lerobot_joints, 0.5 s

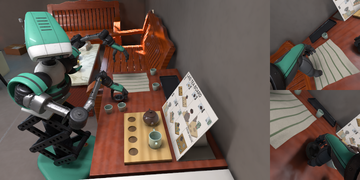R joints 77 4 -78 104 33 -88 63, 436 170 31, -2 1 -100, 89 45 -1, 70, tips 15 3 125, 21 89 125, 4 89 125, -12 88 122, -27 87 110. L joints 97 111 -57 135 87 -78 40, 395 390 212, 0 0 -100, -97 -23 0, 74, tips 15 -2 124, 21 -91 125, 3 -91 125, -12 -92 122, -27 -91 108. Torso joints 152. Base. Camera 833 -862 803, -22 81 -55, 97 23 -4
{"right_j1.pos": 77.4, "right_j2.pos": 4.3, "right_j3.pos": -77.6, "right_j4.pos": 104.1, "right_j5.pos": 32.9, "right_j6.pos": -88.4, "right_j7.pos": 62.8, "right_grip.pos": 73, "right_thumb_x.pos": 15.1, "right_thumb_y.pos": 3.4, "right_thumb_z.pos": 124.6, "right_index_x.pos": 21.0, "right_index_y.pos": 89.2, "right_index_z.pos": 125.5, "right_middle_x.pos": 4.0, "right_middle_y.pos": 88.6, "right_middle_z.pos": 125.2, "right_ring_x.pos": -12.2, "right_ring_y.pos": 87.8, "right_ring_z.pos": 121.9, "right_little_x.pos": -27.2, "right_little_y.pos": 86.9, "right_little_z.pos": 109.8, "left_j1.pos": 97.3, "left_j2.pos": 110.9, "left_j3.pos": -57.2, "left_j4.pos": 135.3, "left_j5.pos": 86.9, "left_j6.pos": -77.9, "left_j7.pos": 40.4, "left_grip.pos": 77, "left_thumb_x.pos": 14.6, "left_thumb_y.pos": -2.0, "left_thumb_z.pos": 124.1, "left_index_x.pos": 21.4, "left_index_y.pos": -90.9, "left_index_z.pos": 125.2, "left_middle_x.pos": 3.5, "left_middle_y.pos": -91.1, "left_middle_z.pos": 125.3, "left_ring_x.pos": -12.5, "left_ring_y.pos": -91.7, "left_ring_z.pos": 121.8, "left_little_x.pos": -27.2, "left_little_y.pos": -91.5, "left_little_z.pos": 108.4, "t1.pos": 152.2, "forward.pos": 0.0, "left.pos": 0.0, "turn_left.pos": 0.0}

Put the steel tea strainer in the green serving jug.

{"right_j1.pos": 80.6, "right_j2.pos": 5.8, "right_j3.pos": -73.3, "right_j4.pos": 105.5, "right_j5.pos": 37.0, "right_j6.pos": -91.7, "right_j7.pos": 61.6, "right_grip.pos": 56, "right_thumb_x.pos": 15.2, "right_thumb_y.pos": 9.3, "right_thumb_z.pos": 124.5, "right_index_x.pos": 21.1, "right_index_y.pos": 85.1, "right_index_z.pos": 125.4, "right_middle_x.pos": 4.0, "right_middle_y.pos": 85.9, "right_middle_z.pos": 125.2, "right_ring_x.pos": -12.2, "right_ring_y.pos": 83.3, "right_ring_z.pos": 121.8, "right_little_x.pos": -27.6, "right_little_y.pos": 84.5, "right_little_z.pos": 108.7, "left_j1.pos": 97.2, "left_j2.pos": 110.8, "left_j3.pos": -57.2, "left_j4.pos": 135.4, "left_j5.pos": 86.8, "left_j6.pos": -77.9, "left_j7.pos": 40.5, "left_grip.pos": 77, "left_thumb_x.pos": 14.7, "left_thumb_y.pos": -2.1, "left_thumb_z.pos": 124.1, "left_index_x.pos": 21.4, "left_index_y.pos": -91.1, "left_index_z.pos": 125.1, "left_middle_x.pos": 3.5, "left_middle_y.pos": -91.3, "left_middle_z.pos": 125.3, "left_ring_x.pos": -12.4, "left_ring_y.pos": -91.9, "left_ring_z.pos": 121.7, "left_little_x.pos": -27.7, "left_little_y.pos": -93.8, "left_little_z.pos": 107.4, "t1.pos": 152.4, "forward.pos": -0.1, "left.pos": 0.0, "turn_left.pos": 0.0}
